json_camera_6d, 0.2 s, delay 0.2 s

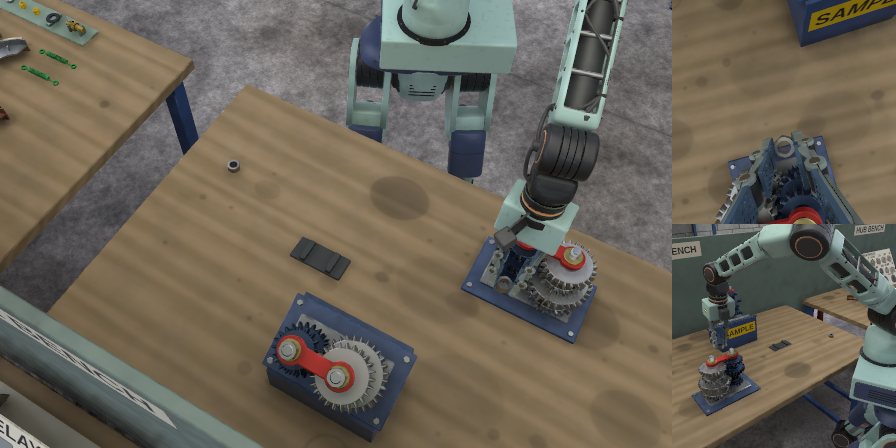R 276 89 1082, -8 65 76, -85 -44 28, 23. Base. Camera 1131, 0 -52 -85
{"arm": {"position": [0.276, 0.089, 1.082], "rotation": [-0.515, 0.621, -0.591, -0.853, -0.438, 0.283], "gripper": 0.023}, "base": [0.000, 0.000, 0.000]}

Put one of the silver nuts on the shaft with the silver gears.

{"arm": {"position": [0.348, 0.041, 1.054], "rotation": [-0.505, 0.634, -0.586, -0.860, -0.430, 0.275], "gripper": 0.013}, "base": [0.000, 0.000, 0.000]}
